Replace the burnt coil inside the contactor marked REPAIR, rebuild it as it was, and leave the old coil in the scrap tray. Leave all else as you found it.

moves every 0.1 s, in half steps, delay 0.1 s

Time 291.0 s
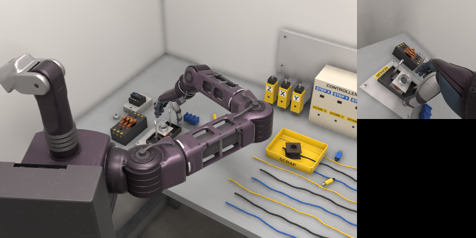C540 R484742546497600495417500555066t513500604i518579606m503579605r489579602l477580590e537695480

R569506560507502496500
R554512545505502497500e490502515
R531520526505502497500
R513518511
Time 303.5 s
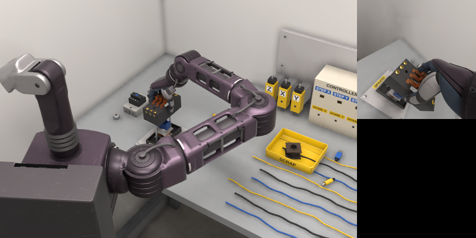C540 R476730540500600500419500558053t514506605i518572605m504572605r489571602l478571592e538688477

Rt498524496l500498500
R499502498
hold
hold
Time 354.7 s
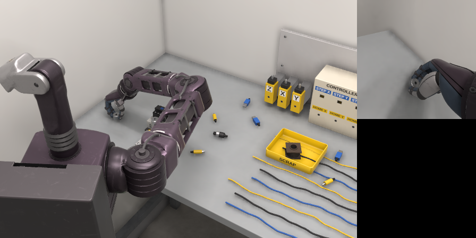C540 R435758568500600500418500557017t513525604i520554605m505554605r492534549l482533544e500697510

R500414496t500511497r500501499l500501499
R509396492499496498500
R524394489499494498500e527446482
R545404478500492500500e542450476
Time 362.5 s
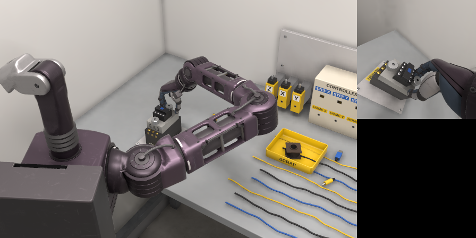C540 R484735545500600500424500565036t513519605i521566606m506569607r492534556l482533550e539687476

R481504567i498488499m500491498e460492558
R438502536i499491499m500498500
R430498483i500498500
R471496443i500501500m500501500
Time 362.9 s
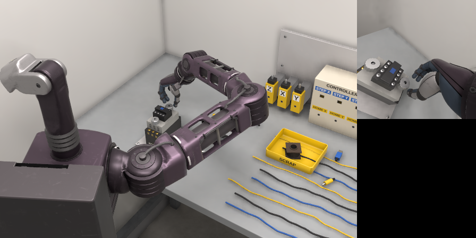C540 R479735553500600500425501566027t508518604i520558605m505558605r492534556l482533550e533685484

R526498429m500501500
R555496455t514503501
R563496510
R532502551t501501500m500491498
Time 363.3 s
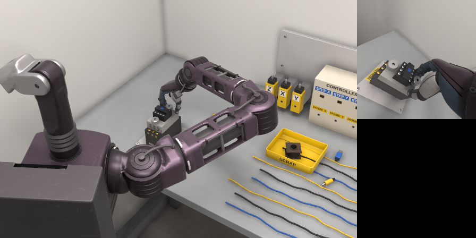C540 R484735545500600500424500565035t513519605i521566606m506569607r492534556l482533550e539686476

R481504567t499500500i497489499m500490498e460490558
R439502538i498490499m500498500e461484552
R431498484i500498500
R465498451
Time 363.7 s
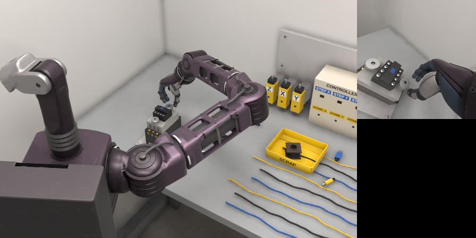C540 R480735554500600499425500566026t512519605i520558605m506558605r492534556l482533550e533685484

R507498457i500502500
R522496474t514501501i500501500
R515496489t513504500
Rt503502500
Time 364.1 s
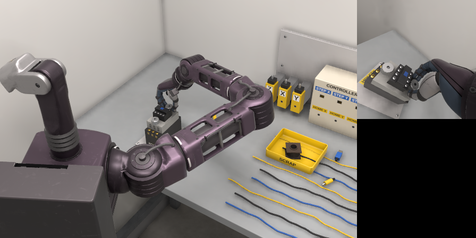C540 R481735547500600500425500566028t512519604i520559605m506559605r492534556l482533550e536685480

Rt499500500
hold
hold
Rt499500500
R506498490
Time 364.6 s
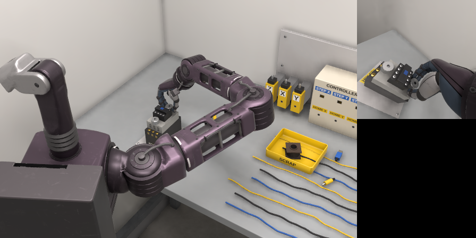C540 R481735548500600500425500566027t513519604i520559605m506559605r492534556l482533550e537686479

R516498472
R530498480
R546500515
R525502548i499493499m500491498
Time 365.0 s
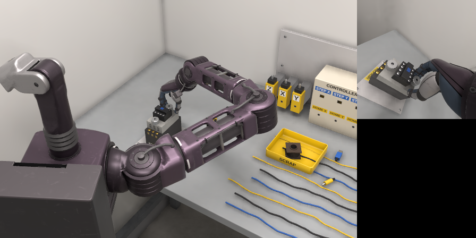C540 R484735545500600500425500566034t513519604i521565606m505567607r492534556l482533550e539686476

R476502562i497486499m500493498e460492558
R435500535m500499499
R430498483i500499500
R471498443
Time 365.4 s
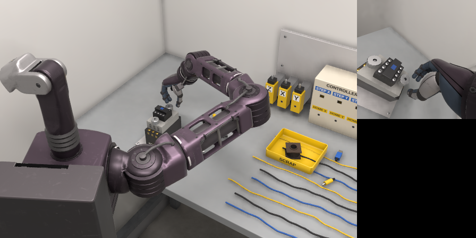C540 R480735554500600499425500566026t512519604i520557605m505558605r492534556l482533550e533685484

R526498429i500502500
R556498456t514503501
R564498511t506502500
R532502551t501501500m499491499e485498522
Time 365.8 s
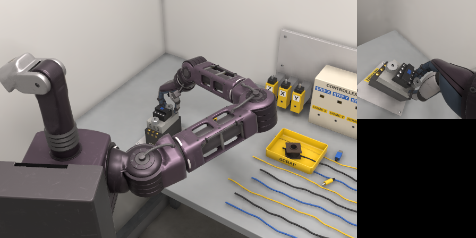C540 R484735545500600500424500565035t513519604i521566606m506568606r492534556l482533550e539686476

R481504567t499500500i497488499m499491499
R438502536i499492499m500498500
R430498483i500498500
R470498441i500501500m500501500
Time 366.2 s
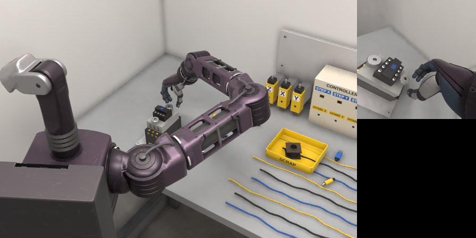C540 R480736554500600499425500566026t512519604i520558605m505558605r492534556l482533550e533685484

R526498429m500501500
R555496455t514502501i500501500
R564496511
R533502550t501501500m500491498e484500525
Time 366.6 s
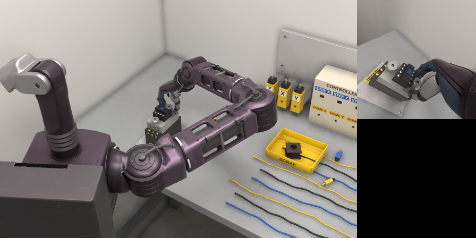C540 R483735545500600500425499566034t512519604i520563606m505567607r492534556l482533550e538685476

R481504567i498488499m500491498
R438502536i499491499m500498499
R430500483i500498500
R473498442i500501500m500501500
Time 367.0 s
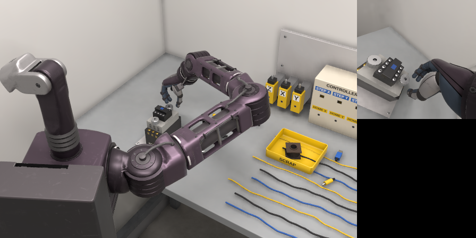C540 R482736554500600499425500566026t513519604i520558605m505558605r492534556l482533550e533685484

R526496429
R555496455t514502501e535504448
R563496510
R532502551t501501500
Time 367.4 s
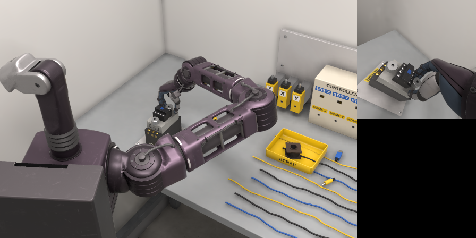C540 R483735545500600500424500566034t512519604i520563606m506567606r492534556l482533550e538685476

R481504567t499500500i497489499m500491498
R439502535i498491499m500498500
R430498483i500498500
R471496443i500501500m500501501e520486470
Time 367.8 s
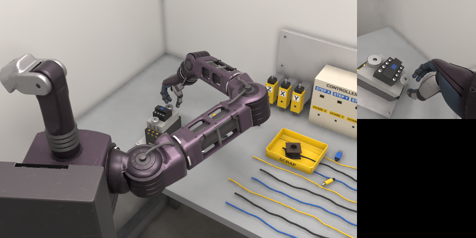C540 R482736554500600499425500566026t513519604i520558605m505558605r492534556l482533550e533685484

R526496429
R556496454t514503501
R563498510t506503500
R532504551t501501500i500496500m500491498
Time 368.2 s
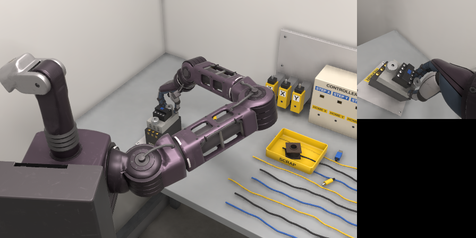C540 R483735545500600501425499566034t512519604i520563606m506567607r492534556l482533550e538684476

R481504567i498488499m500491497
R438502536i499491499m500498499e459486553
R430498483i500498500
R471496443i500501500m500501501
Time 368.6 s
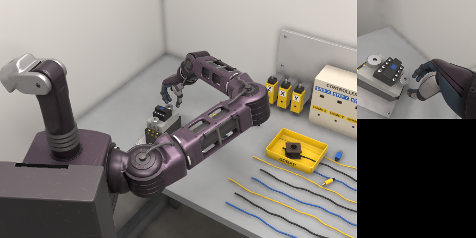C540 R482736554500600499425500566026t513519604i520558605m505558605r492534556l482533550e533684484

R528498428
R556498454t514502501
R563498510
R540502542t501501500
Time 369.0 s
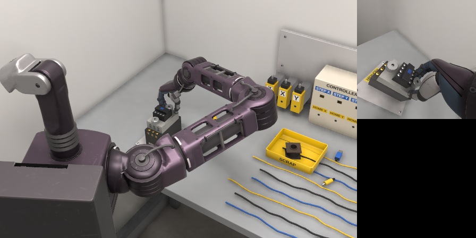C540 R484735545500600500424500565035t513519604i522566606m506569607r492534556l482533550e538685476

R502502540i497488499m499491497e480494530
R475502521i498488499m500498499
R473498509i499497500
R487498501i500501500
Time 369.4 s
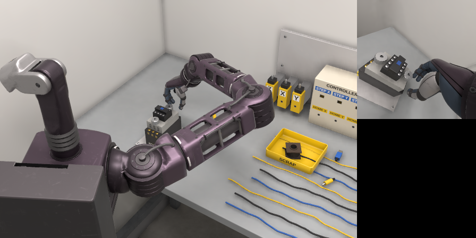C540 R485736552500600499425500566025t513520604i520557605m505558605r492534556l482533550e535684481

hold
Rm500501500
R497498502
R482498517
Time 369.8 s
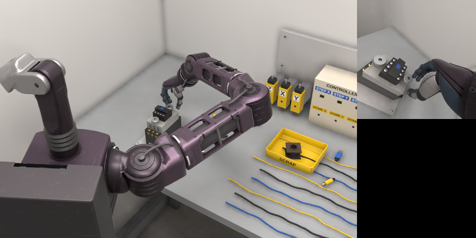C540 R484736552500600500425500566026t513520604i520559605m505559605r492534556l482533550e535684481

R468498525
R459500496
R464500454
R507498432
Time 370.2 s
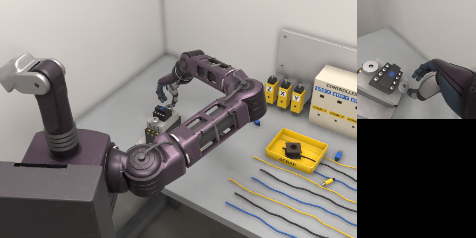C540 R479736554500600500425500566026t508520604i520559605m505559605r492534556l482533550e533683483

R545498435500500500500t510498501e544502436
R560496479t514501501
R551500533t503501500
R506504563i498492499m500489498
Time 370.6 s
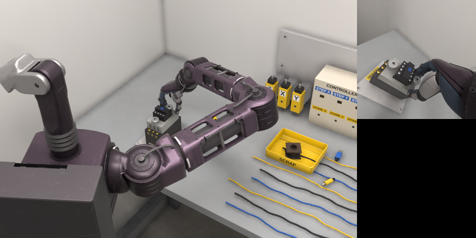C540 R484735545500600501424499565036t513519604i522566606m506569607r492534556l482533550e538683476

R455502558t498500500i497487499
R429498509t499500500i499496499m500499500
R444498459i500499500e500482496
R500498433i500502500
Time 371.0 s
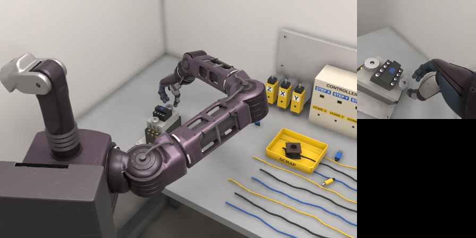C540 R479736553501600500425501566027t508518604i519557605m506558605r492534556l482533550e533682483

R545498437t510501501
R562496480t513504501
R553500532t503501500
R508504562i499492499m499489498
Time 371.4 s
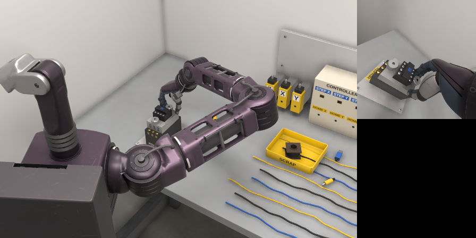C540 R484735545500600501424500565036t513519604i521567606m506568607r492534556l482533550e538683476

R454502556t499500500i498487499m500496499e456492560
R428498511t499500500i500496500m500499500e470480536
R445496460i500499500m500501500e502480492
R502498432i500501500e533494453
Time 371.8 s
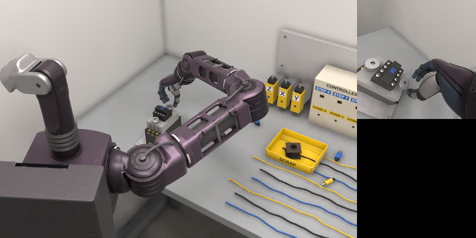C540 R479736553501600500425501566027t508518604i520558605m505558605r492534556l482533550e533682483

R545498435t510501501
R562496480t513503501i500501500
R554500534t503501500
R508504562i498492499m500489498
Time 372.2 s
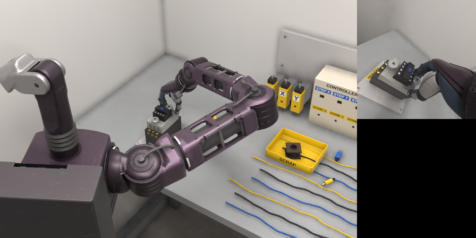C540 R484735545500600500424500565036t513519605i521566606m505568607r492534556l482533550e538683476

R454504556t499500500i497487499m500496499
R427500510t499500500i499496500m500499500e470482536
R445496460i501500500m500501500e500478493
R503496434i501502500e531492454
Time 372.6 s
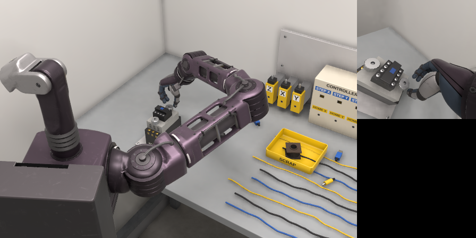C540 R479736553501600500425501566027t508518604i519558605m505558605r492534556l482533550e533681483

R546498436t510501501e545508437
R561496481t513503500
R551500533t503501500
R508504562i498492499m500489498
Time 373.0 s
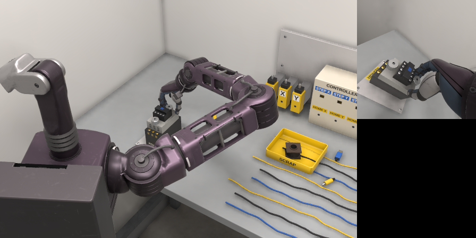C540 R485735546500600500424500565035t514520604i523569606m505566606r492534556l482533550e537683477

R455502558t498500500i497487499
R430500510i499496500m500499500
R444498459t499500500e500480493
R500496433i500501500e534490451
